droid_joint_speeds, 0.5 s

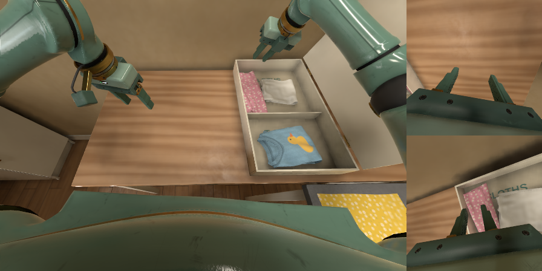R joints 86 30 -61 73 101 -100 -111, 673 -184 137, 30 23 -93, 2 -97 -23, 30. L joints 81 56 -59 131 129 -123 100, 418 209 152, 11 -12 -99, 24 97 -9, 70. Torso joints 248. Base. Head 3 64. Camera 168 4 461, 44 3 -90, 6 -100 0

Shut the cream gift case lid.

[0.00, 0.00, 0.00, 0.00, 0.00, 0.00, 0.00, 0.72, -0.07, 0.26, 0.08, 0.02, 0.08, 0.03, -0.29, 0.37, 0.000, 0.000, 0.000, 0.000, 0.00, 0.00]
